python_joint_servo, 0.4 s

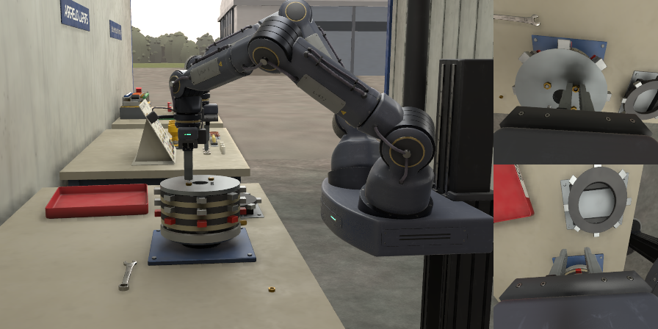R joints 9 26 4 90 -24 64 -84, 488 -297 1038, 0 1 -100, -100 0 0, 33. L joints -20 60 25 67 -40 74 -127, 519 -72 1002, 0 1 -100, 0 -100 -1, 13. Torso joints 571. Base. Camera 520 1378 1289, -10 -98 -18, -99 10 0
right.servo_j([0.153, 0.454, 0.077, 1.577, -0.423, 1.117, -1.467])
right.gripper.move(0.033)
left.servo_j([-0.347, 1.044, 0.434, 1.174, -0.695, 1.284, -2.219])
left.gripper.move(0.013)
torso.move(0.571)
base.move(0.000, 0.000, 0.000)

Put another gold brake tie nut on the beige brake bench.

left.servo_j([-0.356, 1.037, 0.410, 1.176, -0.670, 1.273, -2.103])
left.gripper.move(0.008)
